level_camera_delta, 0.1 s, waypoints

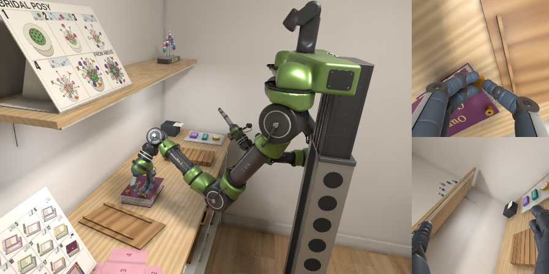R 131 468 1450, -42 -16 89, 43 83 35, 126, tips 0 -83 141, 12 82 142, -12 82 142. L -220 671 1076, 0 100 0, -77 0 -64, 4, tips 0 12 143, 12 -11 146, -12 -8 146. Base. Camera 760, 2 36 93, 100 -6 0

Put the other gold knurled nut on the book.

R500500500499500500500i500500500m500499500 L492504544500499500496t500479488i500519492m500518491 B500500500
